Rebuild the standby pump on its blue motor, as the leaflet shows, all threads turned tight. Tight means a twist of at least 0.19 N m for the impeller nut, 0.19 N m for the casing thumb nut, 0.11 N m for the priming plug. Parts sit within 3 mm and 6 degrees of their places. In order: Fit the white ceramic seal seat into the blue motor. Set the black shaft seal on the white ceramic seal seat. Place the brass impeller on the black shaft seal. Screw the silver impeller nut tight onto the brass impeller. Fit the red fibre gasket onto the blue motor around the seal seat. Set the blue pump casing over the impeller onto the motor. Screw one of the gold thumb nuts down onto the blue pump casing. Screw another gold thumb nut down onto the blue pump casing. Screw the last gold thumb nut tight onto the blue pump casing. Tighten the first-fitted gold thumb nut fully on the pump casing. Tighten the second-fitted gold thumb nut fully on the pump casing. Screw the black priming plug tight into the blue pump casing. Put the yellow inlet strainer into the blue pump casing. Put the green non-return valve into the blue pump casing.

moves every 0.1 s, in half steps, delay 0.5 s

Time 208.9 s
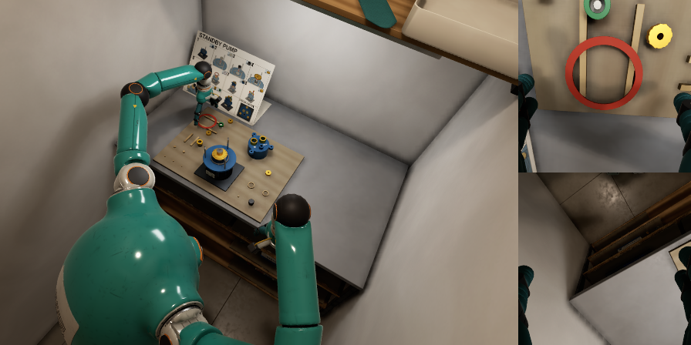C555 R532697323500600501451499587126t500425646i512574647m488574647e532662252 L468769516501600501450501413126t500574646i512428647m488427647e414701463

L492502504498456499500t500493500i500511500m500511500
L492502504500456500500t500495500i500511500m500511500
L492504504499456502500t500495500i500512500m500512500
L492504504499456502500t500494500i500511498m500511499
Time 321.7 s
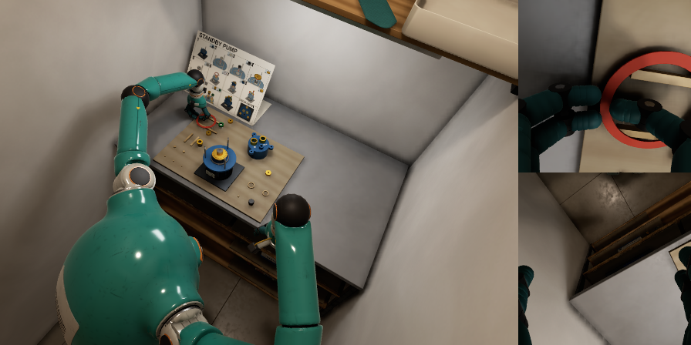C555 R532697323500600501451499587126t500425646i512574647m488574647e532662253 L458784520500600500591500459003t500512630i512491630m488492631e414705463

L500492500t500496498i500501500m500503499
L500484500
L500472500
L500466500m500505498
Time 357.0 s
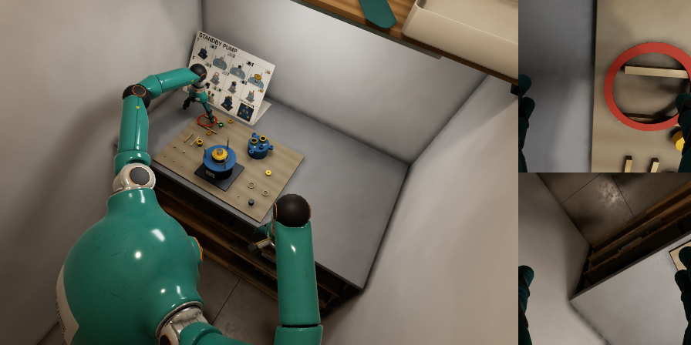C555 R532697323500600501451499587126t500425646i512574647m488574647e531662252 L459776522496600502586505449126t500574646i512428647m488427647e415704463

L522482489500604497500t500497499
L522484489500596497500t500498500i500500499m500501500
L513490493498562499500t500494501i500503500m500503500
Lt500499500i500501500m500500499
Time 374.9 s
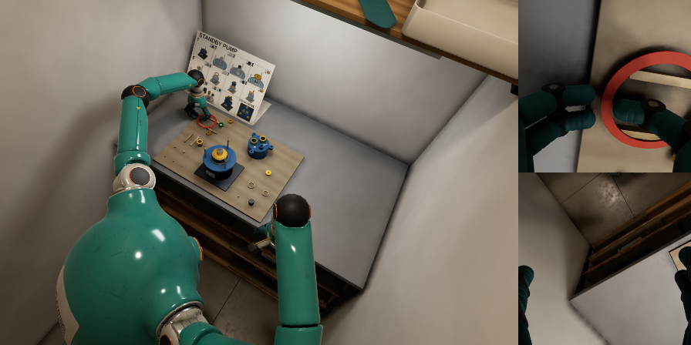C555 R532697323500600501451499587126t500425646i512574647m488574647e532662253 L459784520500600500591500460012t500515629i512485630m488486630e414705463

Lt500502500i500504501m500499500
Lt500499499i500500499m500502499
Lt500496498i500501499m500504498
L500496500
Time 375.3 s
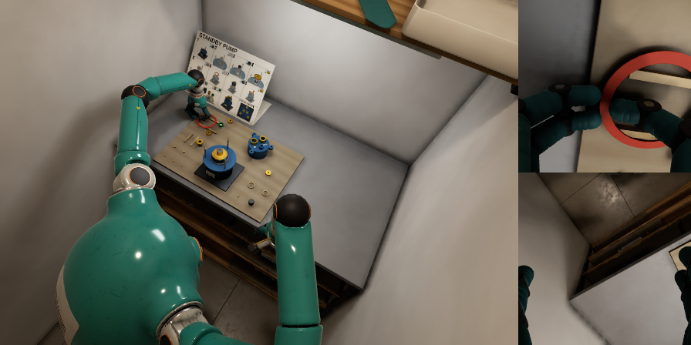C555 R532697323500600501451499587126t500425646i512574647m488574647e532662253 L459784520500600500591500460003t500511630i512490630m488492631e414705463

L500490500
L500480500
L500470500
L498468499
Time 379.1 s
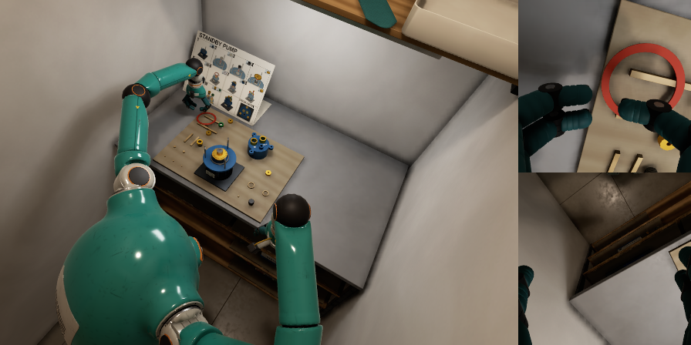C555 R532697323500600501451499587126t500425646i512574647m488574647e532662253 L458773524500600500594500466020t500520630i512482631m488482631e415704463

L500512500
hold
hold
Lt500495500i500504500m500504500
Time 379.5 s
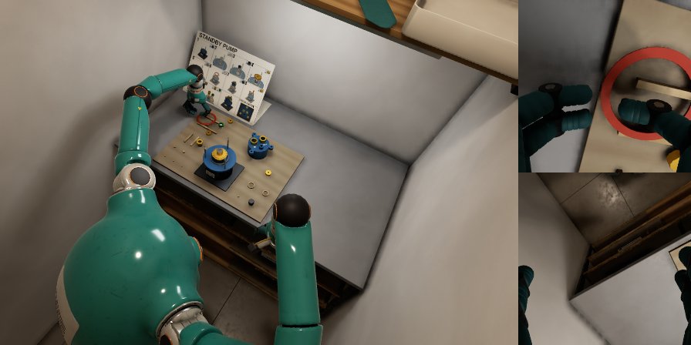C555 R532697323500600501451499587126t500425646i512574647m488574647e532662253 L457782524500600500594500466020t500520630i512482631m488482631e416707464

Lt500494500i500505500m500505500
Li500505500m500505500
Lt500496500i500505500m500505500
Lt500497500i500505500m500505500
Lt500497500i500505500m500505500
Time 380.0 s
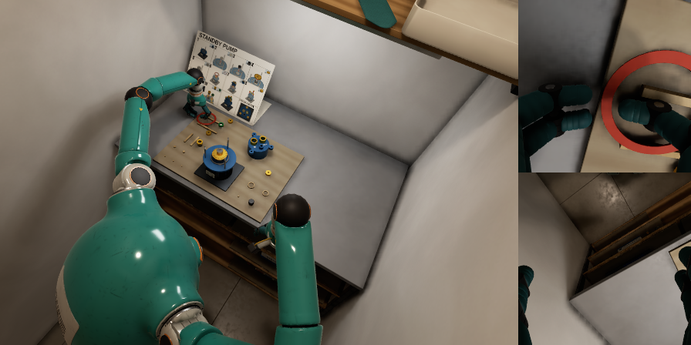C555 R532697323500600501451499587126t500425646i512574647m488574647e532662253 L457785524500600500594500466020t500520630i512482631m488482631e416707464

Lt500496500i500505500m500505500
Lt500496500i500505500m500505500
Lt500500499i500502500m500502500
Lt500499498i500502498m500502498
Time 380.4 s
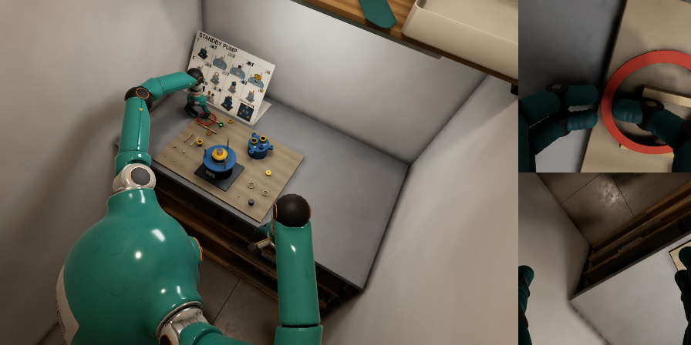C555 R532697323500600501451499587126t500425646i512574647m488574647e532662253 L457785524500600500594500466008t500513630i512488631m488488631e416707464

Lt500498497i500503497m500502497
L500494500t500497498i500502498
L500484500t500496498i500503498m500503498
L500470500i500503499m500503499
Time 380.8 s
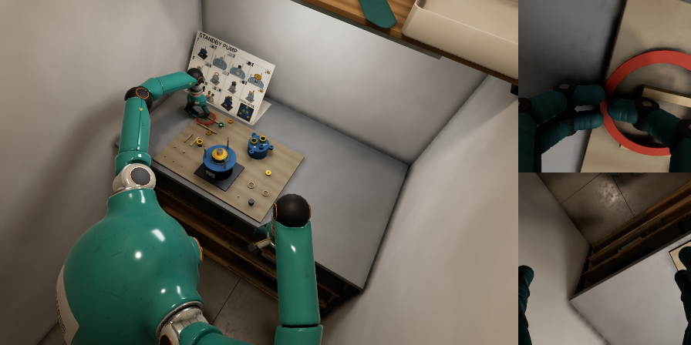C555 R532697323500600501451499587126t500425646i512574647m488574647e532662253 L457785524500600500594500466001t500511630i512492632m488492632e416707464

L500466500
L500476500
hold
hold
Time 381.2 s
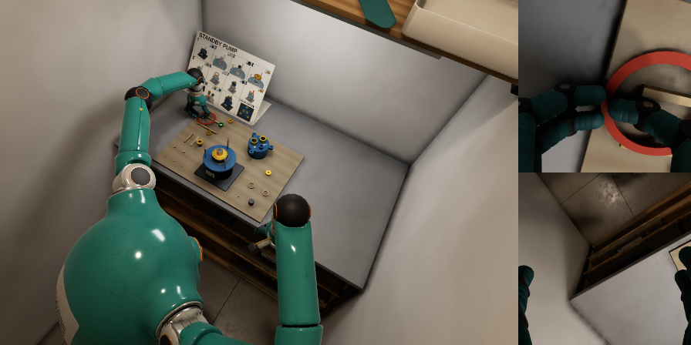C555 R532697323500600501451499587126t500425646i512574647m488574647e532662253 L457784524500600500594500466002t500511629i512492630m488492630e416707464

hold
L500496490507500508500
L502494481512500517500
L503492477515500520500
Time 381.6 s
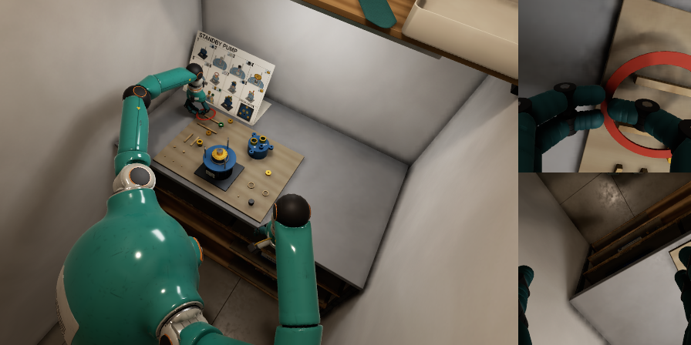C555 R532697323500600501451499587126t500425646i512574647m488574647e532662253 L457778524500600500594500466001t500511629i512492631m488492631e415705463

L502492478513500518500
L500496487508500512500
hold
hold
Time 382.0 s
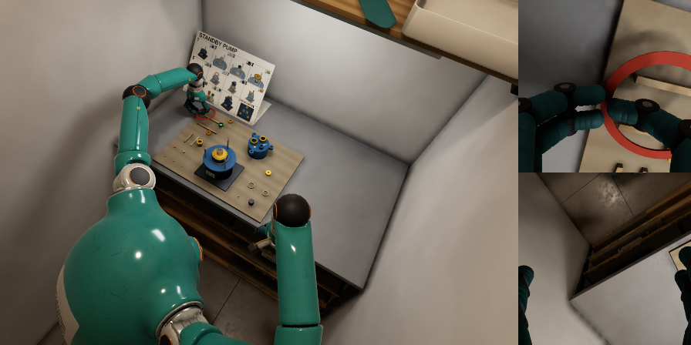C555 R532697323500600501451499587126t500425646i512574647m488574647e532662253 L457778522496600503594505466001t500511629i512492631m488492631e414704463

L500500500
hold
L500508497499500502500
L500518497500500503500
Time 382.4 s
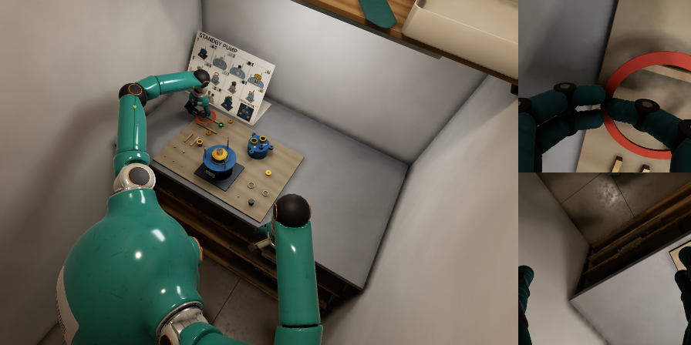C555 R532697323500600501451499587126t500425646i512574647m488574647e532662253 L458776519486598511593517467001t500511629i512492631m488492631e413702462

L500522497500500503500t500497499i500504497m500504497
L500520500
L500518500
L500514500
L500508500
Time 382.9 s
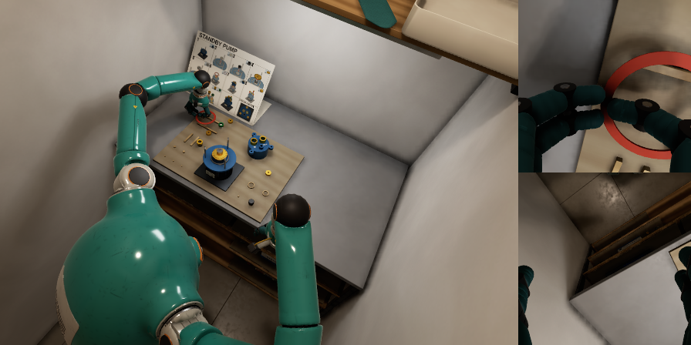C555 R532697323500600501451499587126t500425646i512574647m488574647e532662253 L458778519485598511593518467001t500511629i512492631m488492631e413703463

hold
hold
Lt500498499i500503498m500503498
Lt500499500i500501500m500501500
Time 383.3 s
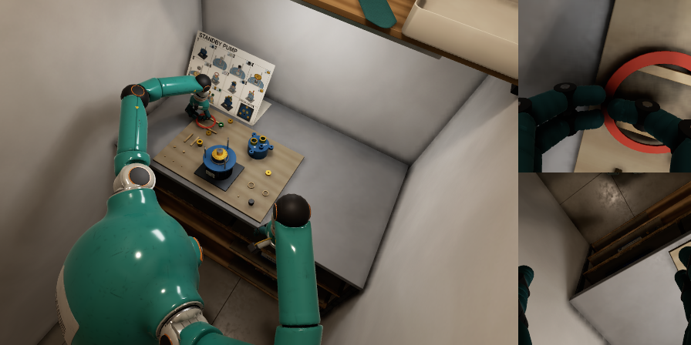C555 R532697323500600501451499587126t500425646i512574647m488574647e532662253 L457782519484598511592519467001t500511629i512492631m488493631e414704463

Lt500501500i500499500m500499500
Lt500502500i500498500m500498500
Lt500504500i500496500m500496500
Lt500505500i500494500m500494500
Lt500508500i500490500m500490500
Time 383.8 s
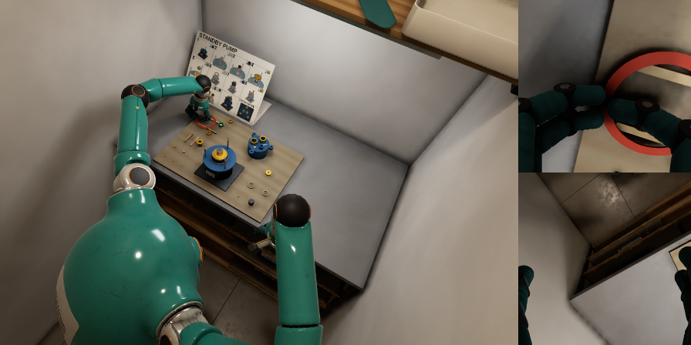C555 R532697323500600501451499587126t500425646i512574647m488574647e532662253 L458782519484598511592519467001t500511629i512492631m488492631e414704463

Lt500506500i500492500
hold
hold
hold
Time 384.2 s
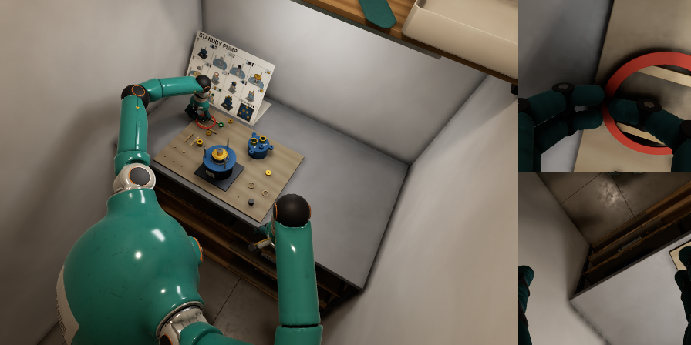C555 R532697323500600501451499587126t500425646i512574647m488574647e532662253 L457782519484598511592519467006t500514630i512490631m488490631e414704463

hold
L500498500
L500488500
L500476500
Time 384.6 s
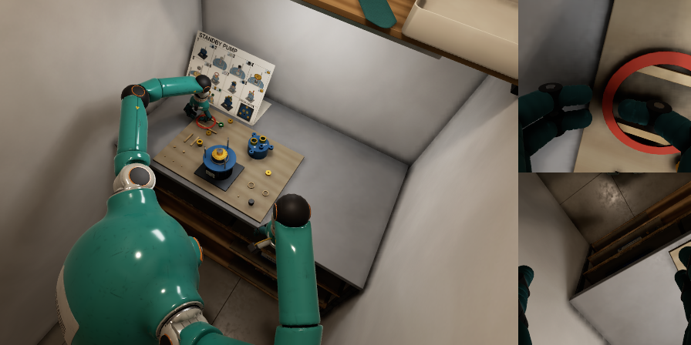C555 R532697323500600501451499587126t500425646i512574647m488574647e532662253 L458782519484598511592519467022t500520629i512481631m488481631e414704463

L500466500
L500462500
L500474500
hold
hold
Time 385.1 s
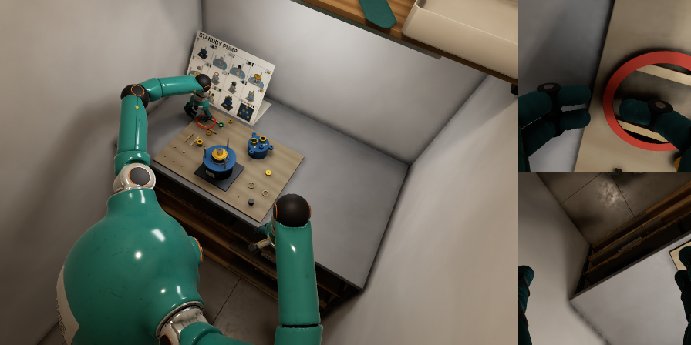C555 R532697323500600501451499587126t500425646i512574647m488574647e532662253 L458780519484598511593519467022t500520630i512481631m488481631e414703463

hold
Lt500502502i500498502m500498502
Lt500513512i500487511m500487511
Lt500530517i500467517m500467517
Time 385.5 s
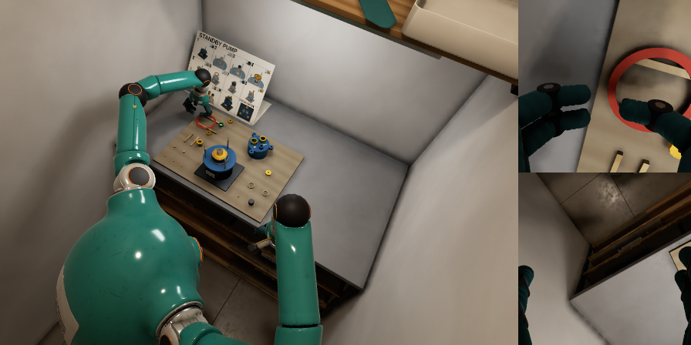C555 R532697323500600501451499587126t500425646i512574647m488574647e532662253 L458774519484598511593519467022t500520630i512481631m488481631e413702462

Lt500547514i500457514m500457514
Lt500537506i500462506m500462505
Lt500523500
Lt500511497i500487498m500487498
hold
Lm500496499
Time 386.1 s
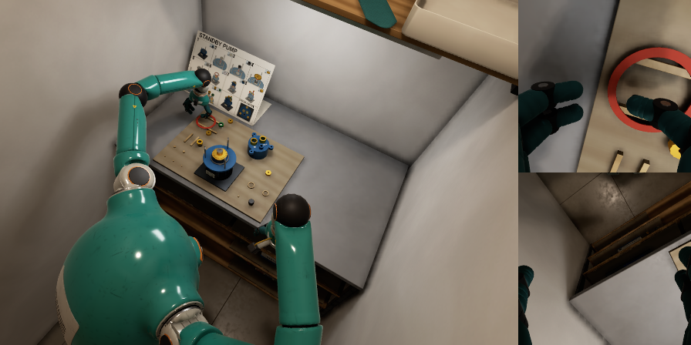C555 R532697323500600501451499587126t500425646i512574647m488574647e532662253 L458774519484598511592519467063t500540644i512460645m488460646e413702462

L504496498501478496500t500492499i500508499m500509499
L514490496503442490500t500488500i500511500m500512500
L522486495503418484500t500488500i500511500m500511500e508494499
L525486494504408483500t500499500i500499500m500499500e508490499
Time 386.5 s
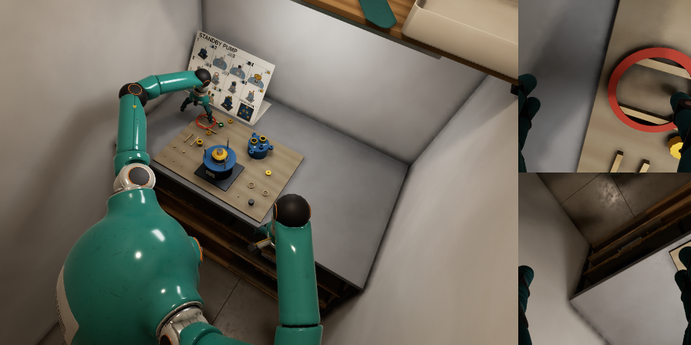C555 R532697323500600501451499587126t500425646i512574647m488574647e532662253 L458775519484598511592519467126t500573646i512429648m488428647e413702462

L525486494503406484500t500497501i500501501m500501501e507496501
L523488493498406486500t500501500i500503500m500503500
L523488493496408486500t500498499i500503499m500503499
L523486493494408488500t500498499i500502499m500503499
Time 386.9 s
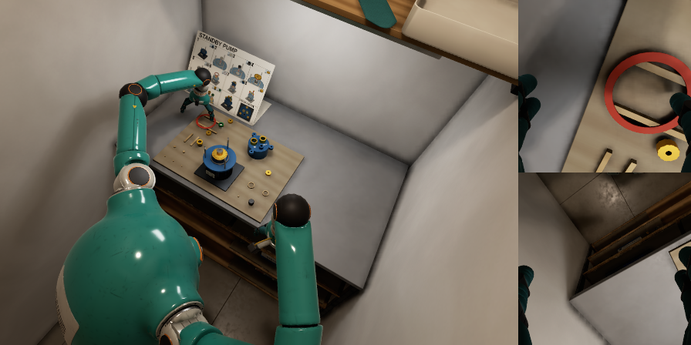C555 R532697323500600501451499587126t500425646i512574647m488574647e532662253 L459773518486599508599514494111t500565646i512436647m488436647e414702462

L518488494496428492500i500499500m500499500
L510494498498464496500t500495501i500503501m500503501
Lt500500501i500501500m500502500
Lt500497501i500504500m500505500
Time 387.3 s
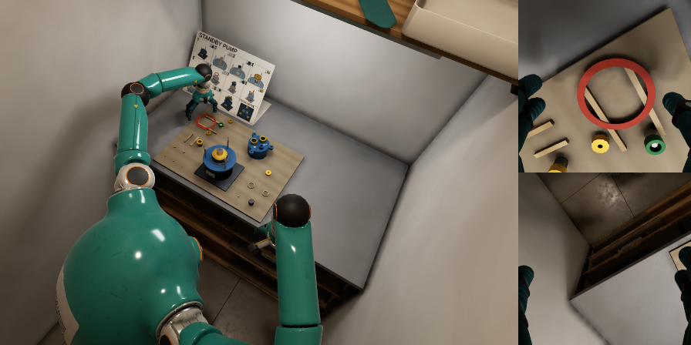C555 R532697323500600501451499587126t500425646i512574647m488574647e532662253 L465770517495600502581503559106t500562646i512439648m488439647e415701463

Lt500502499i500500499m500499499
Li500498500m500497500
Lt500507500i500494500m500493500
Lt500509501i500493501m500491501
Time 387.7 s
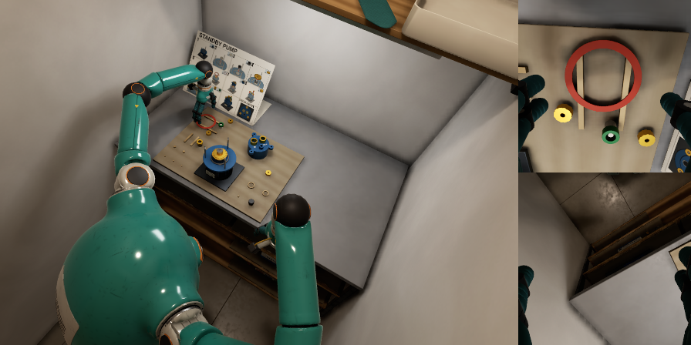C555 R532697323500600501451499587126t500425646i512574647m488574647e532662253 L468769516500600499550501586101t500559646i512440647m488440647e416702463

Lt500513500i500488500m500491501
Lt500508500m500490500
Li500493499
Lt500502500
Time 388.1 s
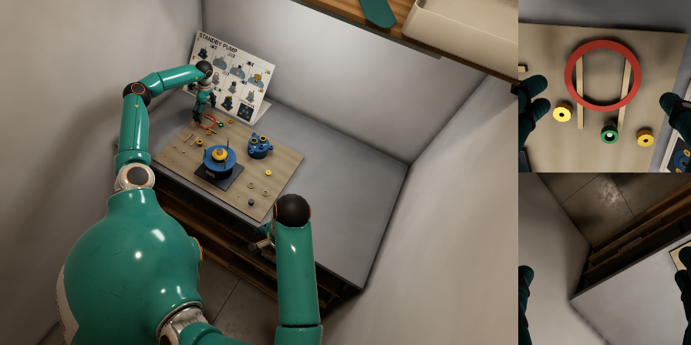C555 R532697323500600501451499587126t500425646i512574647m488574647e532662253 L468769516500600499551501586105t500561646i512439647m488439647e416702463

Lt500502500
hold
L497500500500510500500t500491500i500508500m500508500
L493502502500528500500t500488500i500512500m500512500
